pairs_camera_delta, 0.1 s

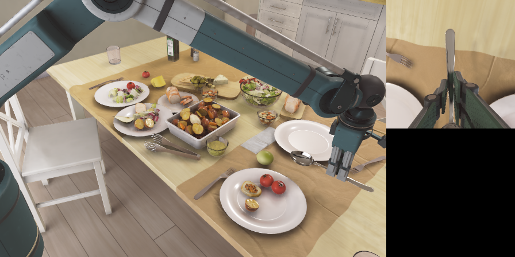R 460 132 965, 9 74 66, -62 56 -55, 12. Camera 756, 0 -82 -58

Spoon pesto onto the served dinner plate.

position x=-5 y=-7 z=-3 rotation rx=-1.9 ry=-0.4 rz=+0.5 grip=-3
